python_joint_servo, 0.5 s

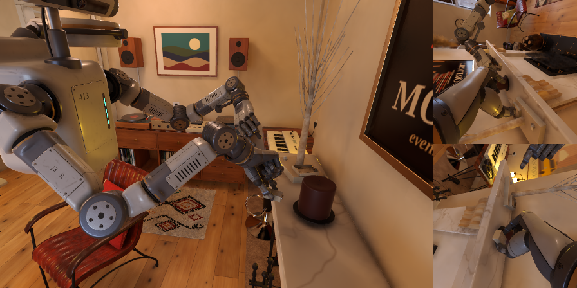R joints 46 13 -32 89 -146 71 133, 587 -43 70, 56 -19 -81, 34 94 1, 12, tips 15 26 124, 15 62 125, 6 44 64, -10 41 57, -22 41 51. L joints 44 32 -9 84 80 -90 -100, 544 187 117, 64 -18 -75, 26 96 0, 43, tips 15 -7 124, 15 -87 125, 6 -44 74, -10 -40 66, -21 -39 59. Torso joints 888. Camera 512 -558 408, -13 91 -39, 99 14 1
right.servo_j([0.798, 0.231, -0.555, 1.552, -2.552, 1.231, 2.329])
right.gripper.move(0.012)
right.move_thumb(0.015, 0.026, 0.124)
right.move_index(0.015, 0.062, 0.125)
right.move_middle(0.006, 0.044, 0.064)
right.move_ring(-0.010, 0.041, 0.057)
right.move_little(-0.022, 0.041, 0.051)
left.servo_j([0.775, 0.565, -0.151, 1.467, 1.388, -1.570, -1.754])
left.gripper.move(0.043)
left.move_thumb(0.015, -0.007, 0.124)
left.move_index(0.015, -0.087, 0.125)
left.move_middle(0.006, -0.044, 0.074)
left.move_ring(-0.010, -0.040, 0.066)
left.move_little(-0.021, -0.039, 0.059)
torso.move(0.888)

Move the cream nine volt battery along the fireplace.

right.servo_j([1.027, 0.117, -0.889, 1.159, -2.422, 0.947, 2.397])
right.gripper.move(0.000)
right.move_thumb(0.016, 0.042, 0.120)
right.move_index(0.017, 0.048, 0.121)
right.move_middle(0.006, 0.045, 0.063)
right.move_ring(-0.011, 0.044, 0.055)
right.move_little(-0.021, 0.041, 0.051)
left.servo_j([0.775, 0.565, -0.150, 1.470, 1.388, -1.571, -1.752])
left.gripper.move(0.044)
left.move_thumb(0.015, -0.008, 0.124)
